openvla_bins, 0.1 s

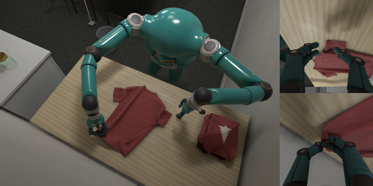R -223 225 885, 2 76 65, 88 -32 35, 0, tips 0 -5 143, 12 7 145, -12 8 145. L 223 100 891, -17 36 92, -52 76 -40, 39, tips 0 28 146, 12 -27 147, -12 -27 147. Base. Camera 950, 1 -44 -90

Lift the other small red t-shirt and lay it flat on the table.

125 128 130 126 119 121 0 128 128 128 128 128 128 128 128 128 128 128 128 128 128 128 78 128 128 128 128 128 128 128 128 128 128 128 128
